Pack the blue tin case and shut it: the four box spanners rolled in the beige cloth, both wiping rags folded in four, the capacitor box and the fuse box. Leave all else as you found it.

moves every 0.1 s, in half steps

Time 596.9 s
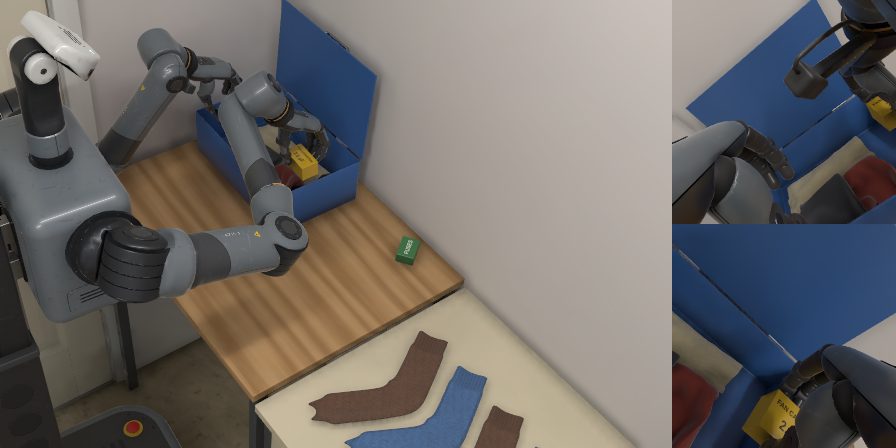C545 R498820620503599488581504559036t517519624i526572625m506571624r485570621e491788522 L458804639514598511423517439034t517479623i526428625m506428624r485428621e384831594

R487502516
hold
R500498500
hold
R500500500
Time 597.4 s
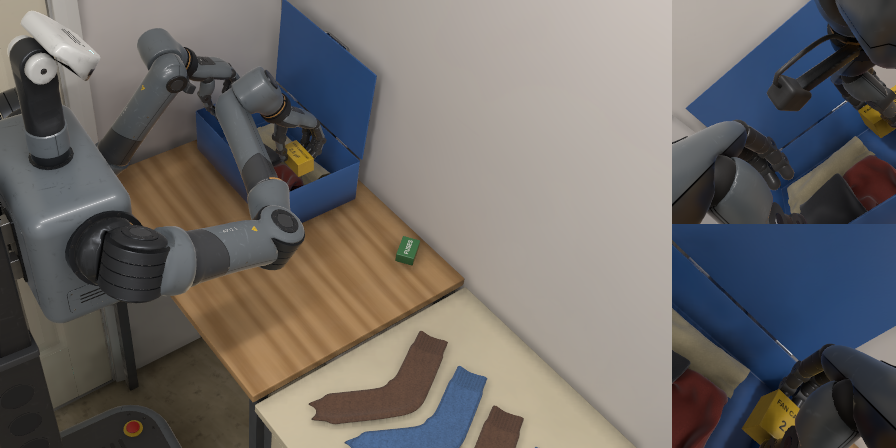C545 R496820622502599489581505559036t517519624i526572625m506571624r485570621e490787524 L458804639514598511423517439034t517479623i526428625m506428624r485428621e384831594

R500508500500498502500
R500518500
R500528498497500504500
R500534500
R498536500497500504500
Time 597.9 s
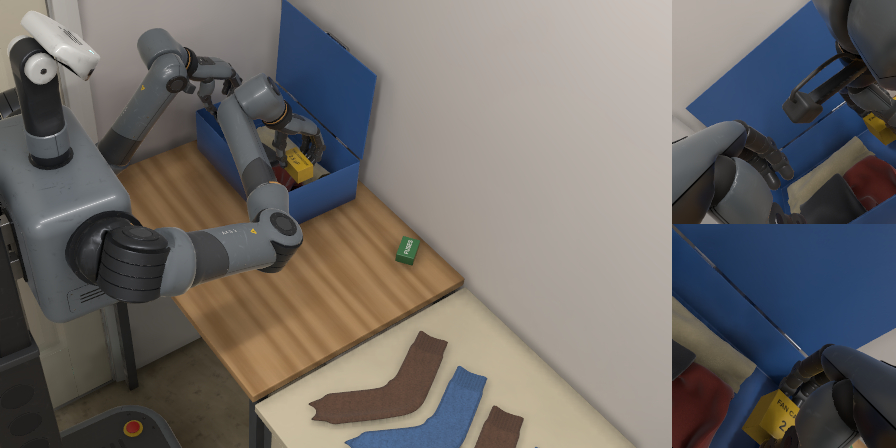C545 R496826622500599487580508560036t517519624i526572625m506571624r485570621e489789523 L458804639514598511423517439034t517479623i526428625m506428624r485428621e384831594

R498538500497500504500
R500538500497500504500
R500536500497500504500
R500536500
R500536500500500502500t500514497
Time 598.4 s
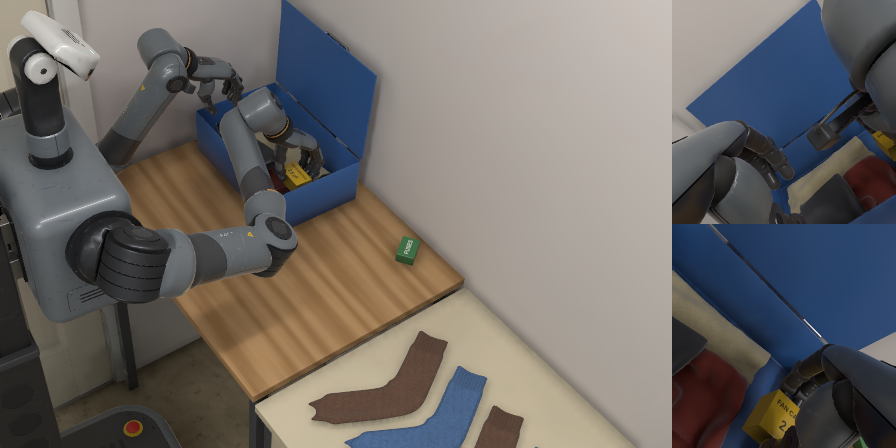C545 R496837622497599485580512559036t517519624i526572625m506571624r485570621e487792524 L458804639514598511423517439034t517479623i526428625m506428624r485428621e384831594

R500536498
R498538498498500502500
R498538498
R500534500
R500528500e498502500
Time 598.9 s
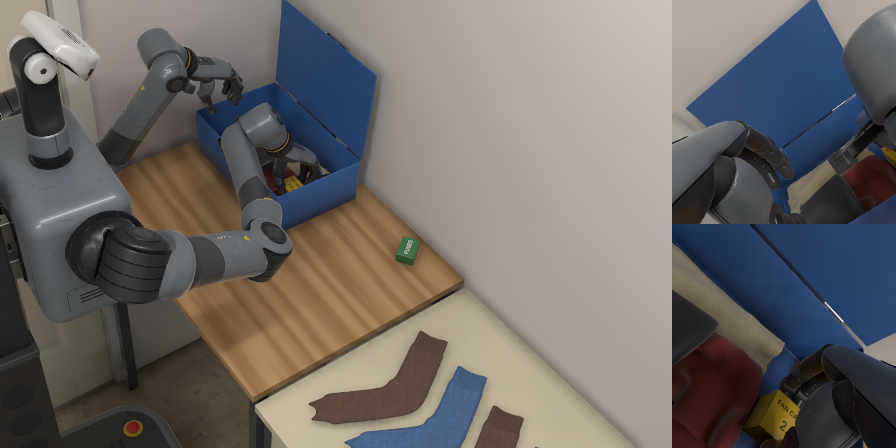C545 R496847622496599483580513559036t517519624i526571625m506571624r485570621e484796523 L458804639514598511423517439034t517479623i526428625m506428624r485428621e384831594

R500522498
R502510498
hold
hold
R498504500
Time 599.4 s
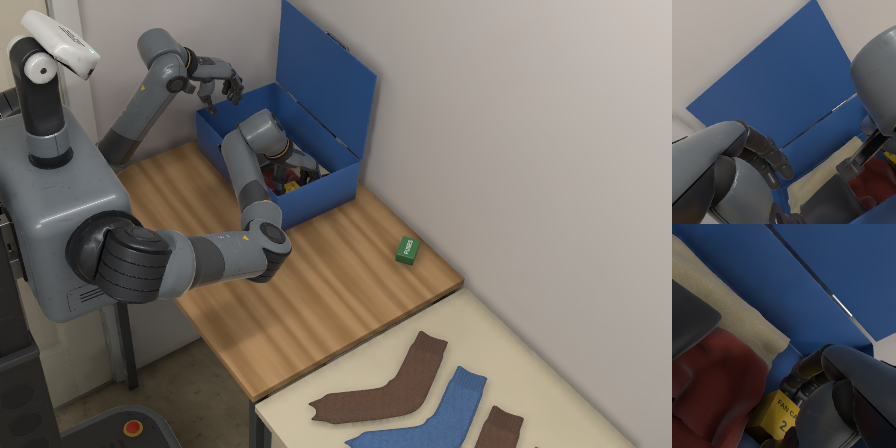C545 R496850622496599484580513559036t517519624i526571625m506571624r485570621e484796523 L458804639514598511423517439034t517479623i526428625m506428624r485428621e384831594

R500508500
R500510500
R500512498
R500514498
R500514498
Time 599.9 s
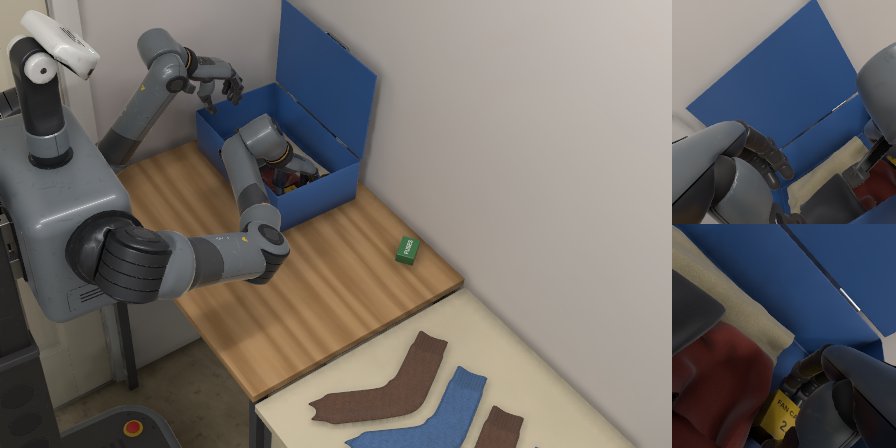C545 R496853621496599484580513559036t517519624i526571625m506571624r485570621e483797523 L458804639514598511423517439034t517479623i526428625m506428624r485428621e384831594

R500512500
R500508500
R500504500
R500504500500500502500
hold
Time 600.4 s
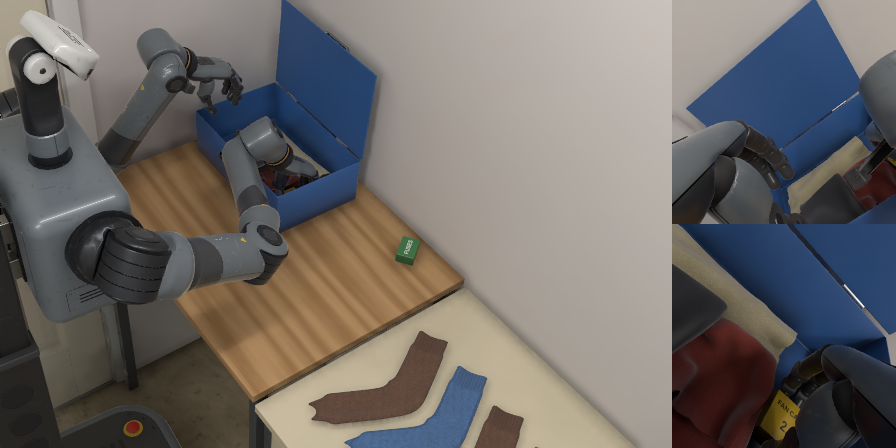C545 R496854621495599484580513559036t517519624i526571625m506571624r485570621e483797523 L458804639514598511423518439034t517479623i526428625m506428624r485428621e384831594

hold
Rt501508499i500496499m500498499r500499500
R500502500t500501500i500501500m500500501r500501500
Rt500499500m500501500
Rt500499500i500502500m500502500r500502500
Rt500498500i500502500m500502500r500503500
Rt500498500i500503500m500503500r500503500
Rt500495500i500505500m500506500r499507500
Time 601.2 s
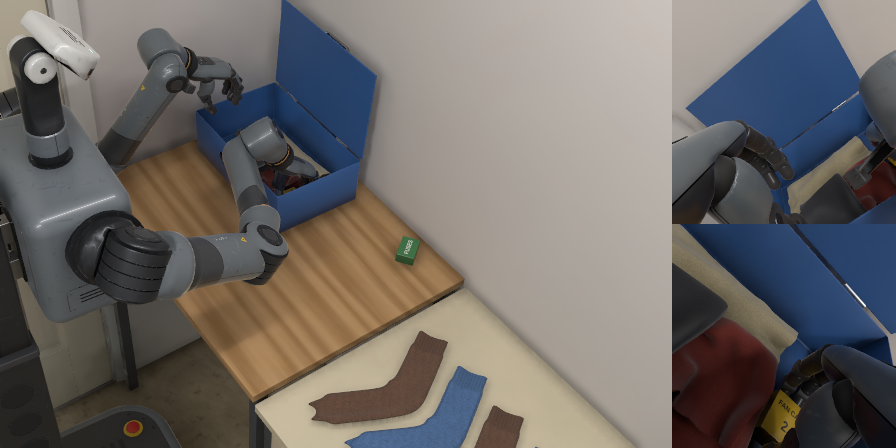C545 R496855621495598483580514559041t517516624i526574625m506574625r485573621e483797523 L458804639514598511423517439034t517479623i526428625m506428624r485428621e384831594

Rt500497500
Rt500499500
hold
Ri500501500
R500498500
hold
R500498500
R500498500
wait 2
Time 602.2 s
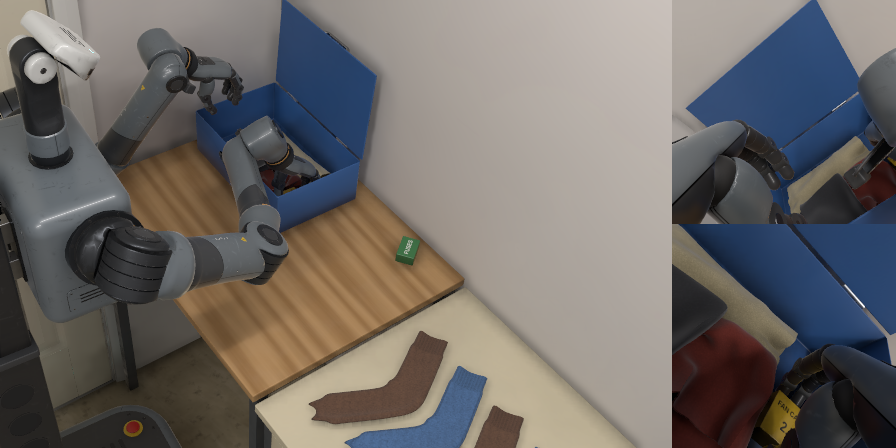C545 R496854622495598483580514559049t517514624i526579625m506579625r485579621e483797523 L458804639514598511423517439034t517479623i526428625m506428624r485428621e384831594

R500486500
R500472500
R498460502
R500452502
R500446502500500498500
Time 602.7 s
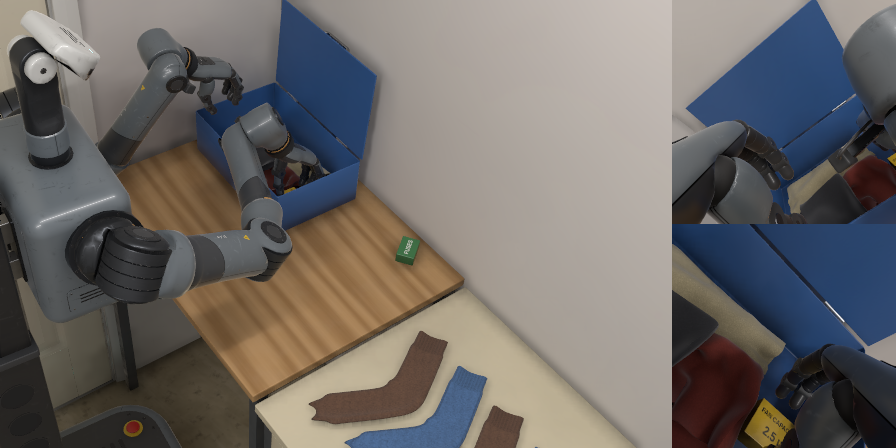C545 R496846622495599484580514559049t517514624i526579625m506579625r485579621e485795524 L458804639514598511423517439034t517479623i526428625m506428624r485428621e384831594

R500446500503500496500
R498446500503500494500
R500446500503500494500e514480500
R500446500503500494500e514478500
R500448500503500494500
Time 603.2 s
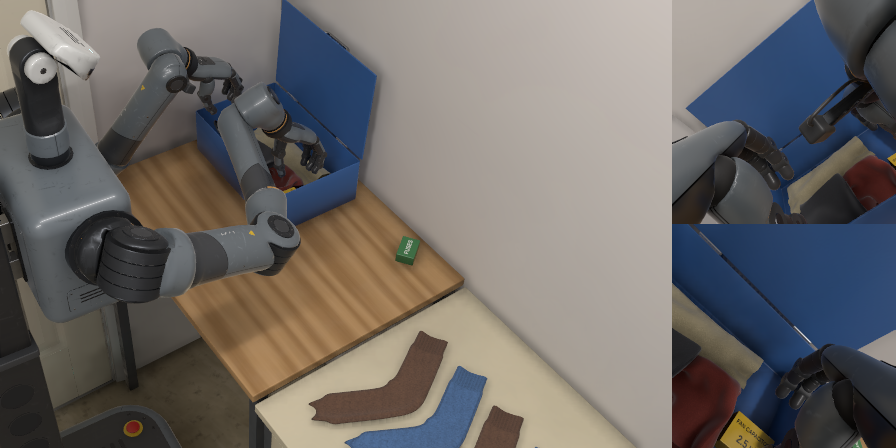C545 R496830622500599487580508559049t517514624i526579625m506579625r485579621e488791523 L458804639514598511423517439034t517479623i526428625m506428624r485428621e384831594

R498456502503500496500
R500466500502500498500
R500482500
R500496500500500498500
hold
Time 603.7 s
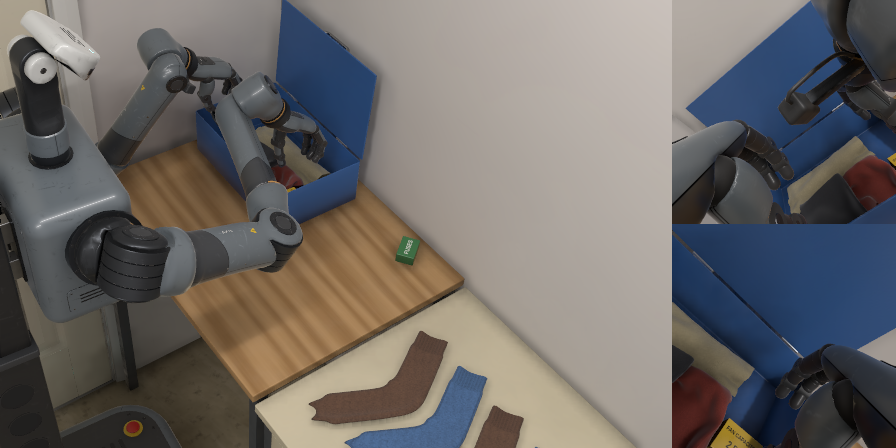C545 R496824622502599489580505559049t517514624i526579625m506579625r485579621e489789523 L458804639514598511423517439034t517479623i526428625m506428624r485428621e384831594

R500500500500500500500
R502500498t500498500i500503500m500503500r500503500
R510498488502504498500
R523494476505506497500i500502500
R535490464505510497500
R545488455507514495500
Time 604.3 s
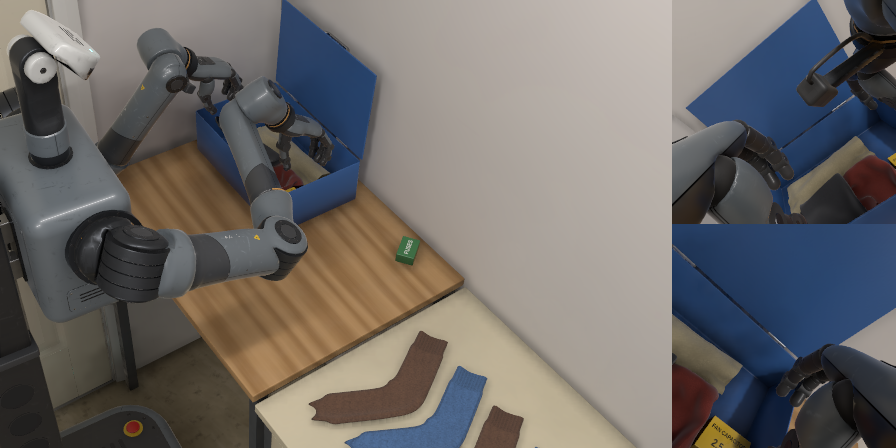C545 R501823618504600491583502556053t517512624i527581625m506582624r484582621e492790519 L458804639514598511423517439034t517479623i526428625m506428624r485428621e384831594

R549488454507514493500e528506456
R549490454507514493500
R550494456505518495500
R552498458505522495500
R555502463505526495500
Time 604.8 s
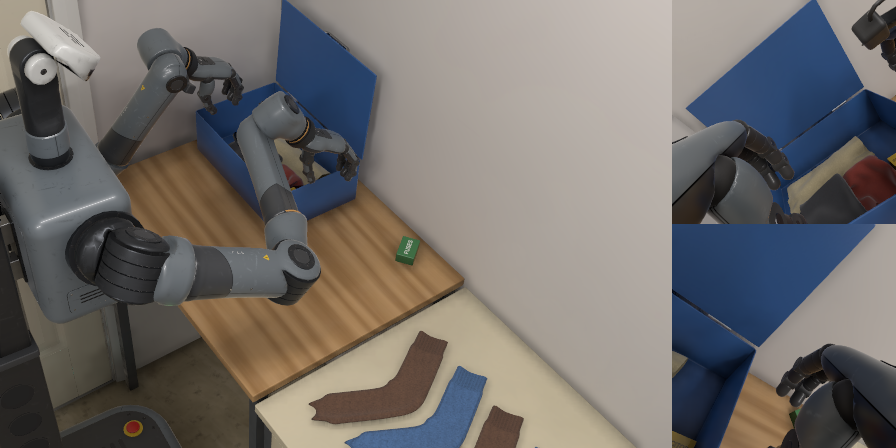C545 R515821605508600497591494541053t517512624i527581625m506582624r484582621e498793508 L458804639514598511423517439034t517479623i526428625m506428624r485428621e384831594

R557506465505528495500
R559510466505530495500
R559510466505530495500e507500485
R557510467505530495500e506498487
R557510467505530495500
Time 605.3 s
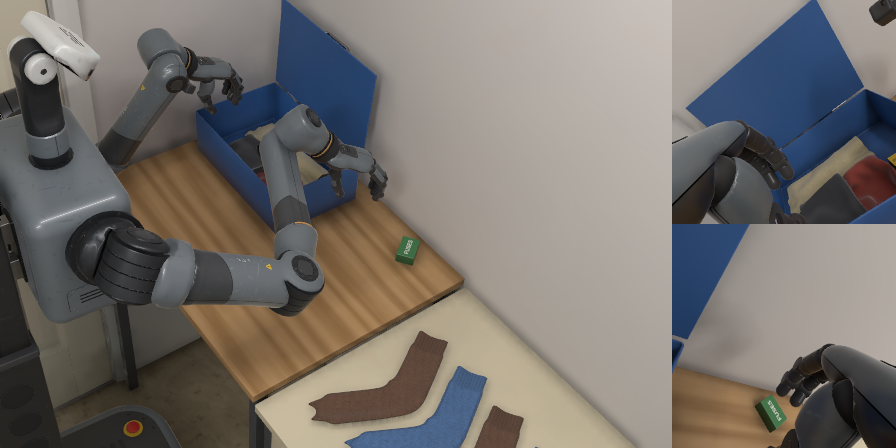C545 R531823596512599499598488514053t517512624i527581625m506582624r484582621e499794503 L458804639514598511423517439034t517479623i526428625m506428624r485428621e384831594

R558514470505530495500
R557520474505528495500
R554530479503528496500
R551538485500526498500
R550542491500524498500
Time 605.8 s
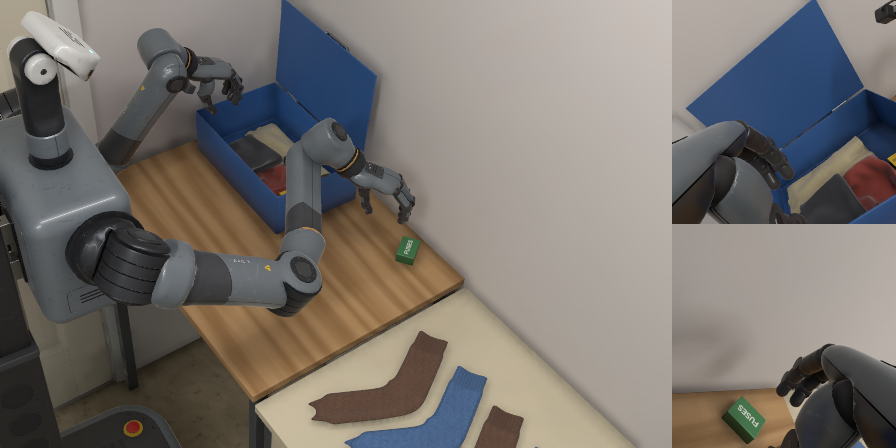C545 R545829590515599498598485488053t517512624i527581625m506582624r484582621e498795505 L458804639514598511423518439034t517479623i526428625m506428624r485428621e384831594

R548544494500522498500
R538538494500518498500
R527526497500514500500
R515514497500508500500
hold
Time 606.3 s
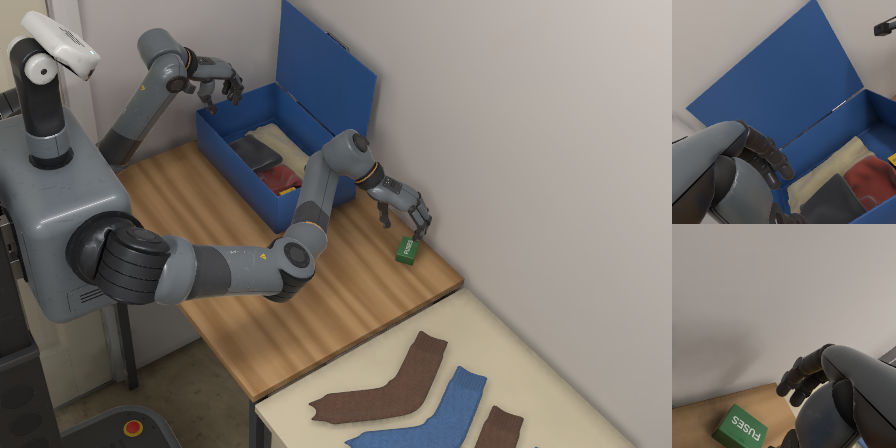C545 R556839588514599495595485471053t517512624i527581625m506582624r484582621e495794511 L458804639514598511423517439034t517479623i526428625m506428624r485428621e384831594

hold
hold
R504508503
R508518503
R509528506
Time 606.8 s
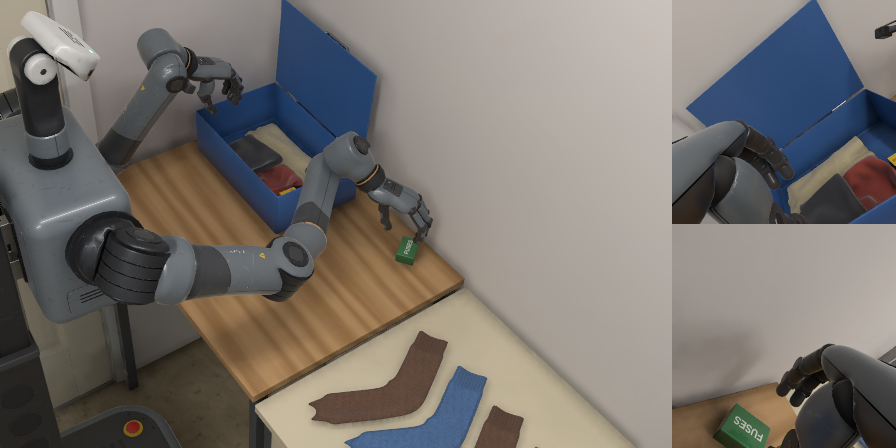C545 R557841588515599495595485471053t517512624i527581625m506582624r484582621e494794512 L458804639514598511423517439034t517479623i526428625m506428624r485428621e384831594

R511534506
R511536506
R509536504500498498500
R508538501
R506538501
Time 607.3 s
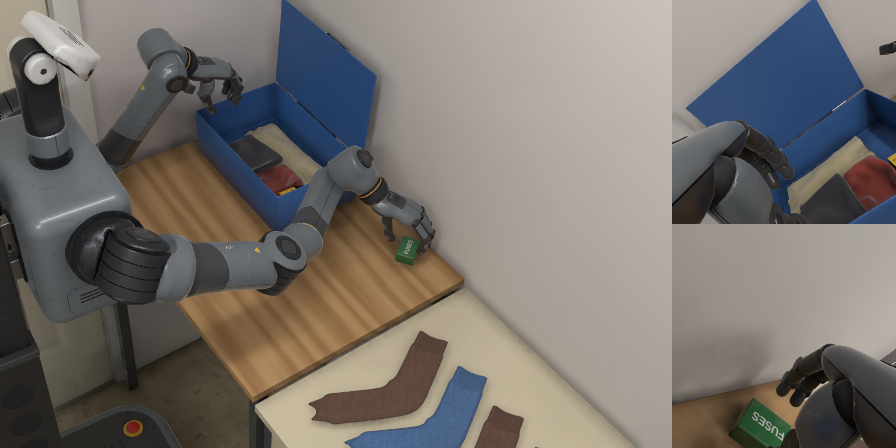C545 R559851590515599495595484472053t517512624i527581625m506582624r484582621e491795516 L458804639514598511423517439034t517479623i526428625m506428624r485428621e384831594

R504530501
R502522500
R500512500
hold
hold
